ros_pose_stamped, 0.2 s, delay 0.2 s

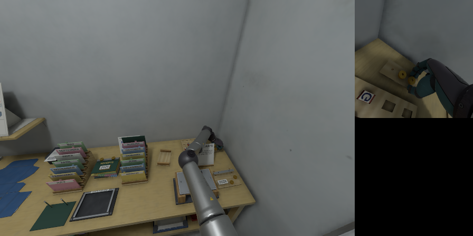R 719 -231 23, 0 0 -100, 6 -100 0, 27, tips 15 27 124, 23 69 125, 6 69 125, -10 40 66, -22 39 60. Base. Camera 33 147 785, 84 -6 -54, -7 -100 0
pose: {position: {x: 0.7185, y: -0.2305, z: 0.0235}, orientation: {x: 1.000, y: 0.030, z: -0.001, w: 0.000}}
gripper: {position: 0.0275}
thumb: {thumb_x: 0.0151, thumb_y: 0.0267, thumb_z: 0.1241}
index: {index_x: 0.0235, index_y: 0.0693, index_z: 0.1249}
middle: {middle_x: 0.0061, middle_y: 0.0690, middle_z: 0.1248}
ring: {ring_x: -0.0099, ring_y: 0.0401, ring_z: 0.0660}
little: {little_x: -0.0215, little_y: 0.0394, little_z: 0.0597}
base: {forward: 0.0000, left: 0.0000, turn_left: 0.000}

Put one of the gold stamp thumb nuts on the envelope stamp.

pose: {position: {x: 0.7186, y: -0.2305, z: 0.0237}, orientation: {x: 1.000, y: 0.030, z: -0.001, w: 0.000}}
gripper: {position: 0.0047}
thumb: {thumb_x: 0.0151, thumb_y: 0.0348, thumb_z: 0.1225}
index: {index_x: 0.0236, index_y: 0.0621, index_z: 0.1244}
middle: {middle_x: 0.0062, middle_y: 0.0619, middle_z: 0.1244}
ring: {ring_x: -0.0099, ring_y: 0.0401, ring_z: 0.0656}
little: {little_x: -0.0213, little_y: 0.0395, little_z: 0.0597}
base: {forward: -0.0002, left: 0.0000, turn_left: 0.000}
